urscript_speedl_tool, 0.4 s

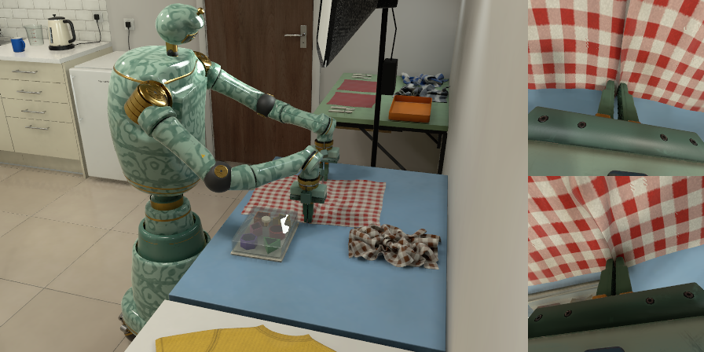R 128 844 1458, 1 100 1, 95 0 -30, 3. L 210 844 1767, 1 100 0, -95 1 32, 8. Base. Camera 1638, -1 43 90, 100 2 0

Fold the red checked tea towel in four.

speedl(in_tool([-0.002, 0.002, 0.000, 0.01, -0.02, 0.00]), a=5) # right
rq_move(235) # right
speedl(in_tool([0.000, 0.000, 0.000, 0.00, 0.00, 0.00]), a=5) # left
rq_move(234) # left
set_base([0.000, 0.000, 0.000])
